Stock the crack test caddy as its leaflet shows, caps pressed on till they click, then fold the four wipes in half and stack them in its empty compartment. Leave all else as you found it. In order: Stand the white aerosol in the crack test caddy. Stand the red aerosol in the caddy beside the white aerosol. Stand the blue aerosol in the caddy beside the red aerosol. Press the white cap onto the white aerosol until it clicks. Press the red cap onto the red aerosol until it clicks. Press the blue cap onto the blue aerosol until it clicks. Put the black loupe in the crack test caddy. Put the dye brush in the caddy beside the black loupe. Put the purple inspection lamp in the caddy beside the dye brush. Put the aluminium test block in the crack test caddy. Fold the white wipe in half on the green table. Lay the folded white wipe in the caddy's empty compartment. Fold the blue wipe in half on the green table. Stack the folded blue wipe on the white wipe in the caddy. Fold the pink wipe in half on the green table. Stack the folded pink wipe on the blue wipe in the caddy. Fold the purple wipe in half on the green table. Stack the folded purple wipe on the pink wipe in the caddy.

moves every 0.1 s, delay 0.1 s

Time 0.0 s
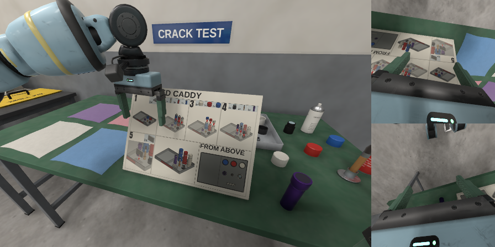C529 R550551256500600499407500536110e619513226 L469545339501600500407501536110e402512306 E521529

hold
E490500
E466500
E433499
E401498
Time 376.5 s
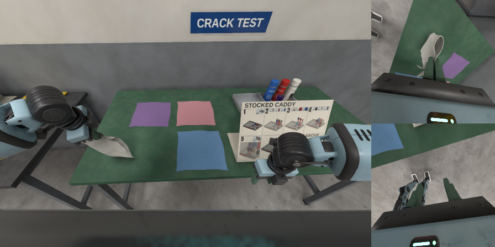C545 R569632303500600500600500502051e632544274 L414602336498596529462472588003e361562265 E500546

L475479498493484497500
L471480495494482498500
L468482493494482498500
L467483493494483498500
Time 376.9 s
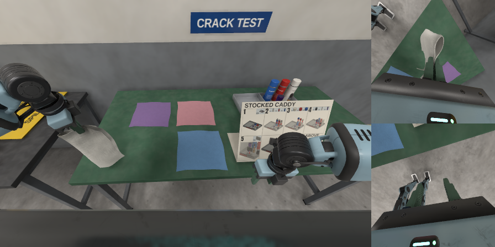C545 R569632304500600500600500502051e632544274 L403593335498598518441484579003e360558265 E500546

L467483493494483498500
L467483492494482498500
L468484492494482498500
L469484493495483498500
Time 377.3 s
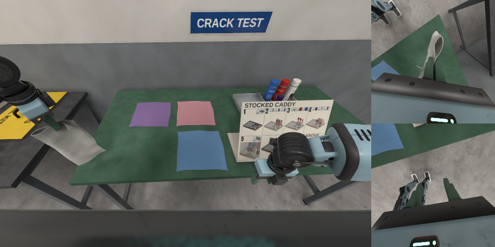C545 R569632304500600500600500502051e632544274 L390587332498600509424492565003e358554261 E500546

L471484493495484498500
L477487494496487499500
L485492496497492499500
L492496499498496500500
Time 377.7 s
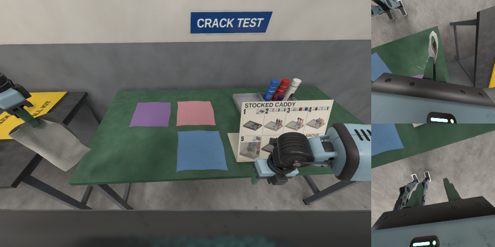C545 R569632304500600500600500502051e632544274 L377580329500600501410499545003e357551259 E500546

hold
L500500500
hold
hold
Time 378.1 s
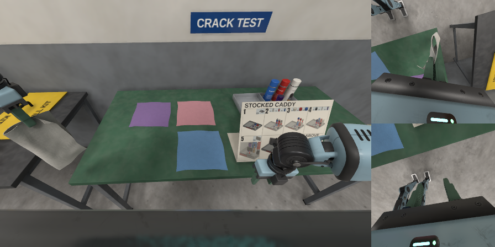C545 R569632303500600500600500502051e632544274 L376579329500600500410500543003e357551259 E500546

hold
hold
hold
hold
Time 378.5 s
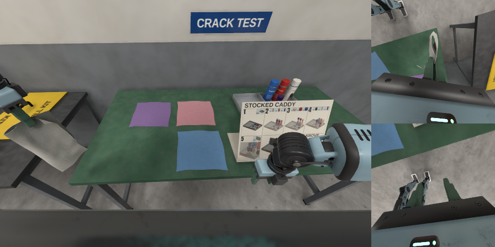C545 R569632304500600500600500502051e632544274 L376579329500600500410500543003e357551259 E500546

hold
hold
hold
hold
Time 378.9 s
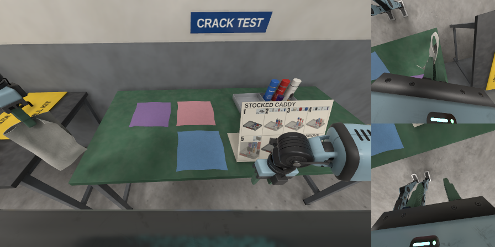C545 R569632304500600500600500502051e632544274 L376579329500600500410500543003e357551259 E500546

hold
hold
hold
hold
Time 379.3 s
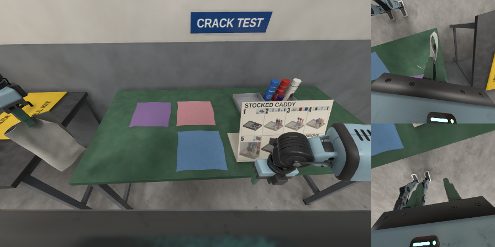C545 R569632304500600500600500502051e632544274 L376579329500600500410500543003e357551259 E500546

hold
hold
hold
hold
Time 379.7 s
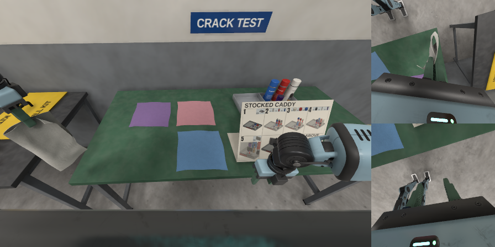C545 R569632304500600500600500502051e632544274 L376579329500600500410500543003e357551259 E500546

hold
hold
hold
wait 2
B501499498
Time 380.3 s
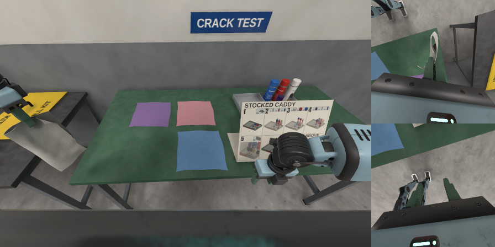C545 R569632304500600500600500502051e632544274 L376579329500600500410500543003e357551259 E500546

B503495492
B505490483
B508483472
B511478463
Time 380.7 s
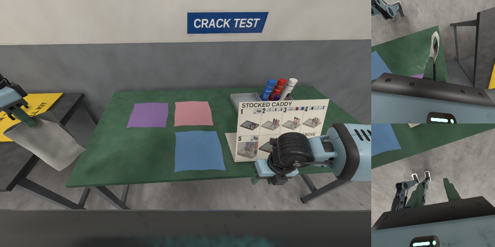C545 R569632304500600500600500502051e634544273 L376579329500600500410500543003e359551261 E500546

B513473456
B514469450
B516466445
B516464442
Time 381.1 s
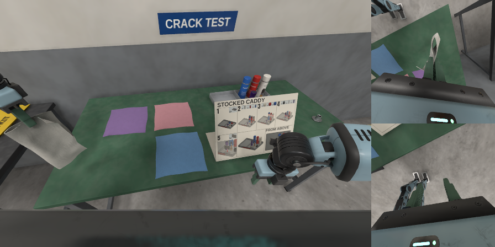C545 R569632303500600500600500502051e633544274 L376579329500600500410500543003e358551259 E500546

B516463441
B516464441
B516466443
B515468447
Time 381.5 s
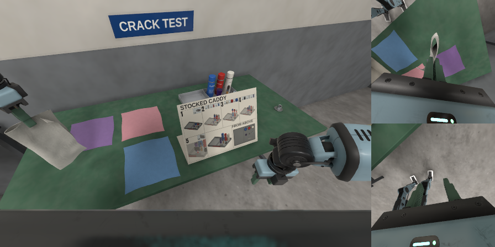C545 R569632303500600500600500502051e635544271 L376579329500600500410500543003e360551263 E500546

B514471452
B512475459
B510480467
B507486476
